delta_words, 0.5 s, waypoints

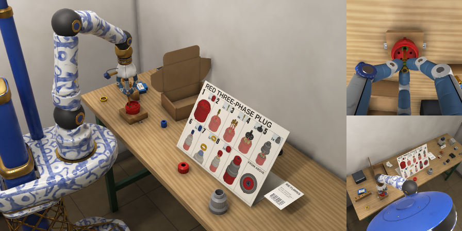R -213 981 1506, 0 100 0, -9 0 100, 7, tips 0 -10 146, 10 6 146, -10 6 146. Base. Camera 1980, -1 59 80, 100 2 0

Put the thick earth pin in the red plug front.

R down 16 tipaway 0 close 7t500509495i488493493m512493493 B500500500
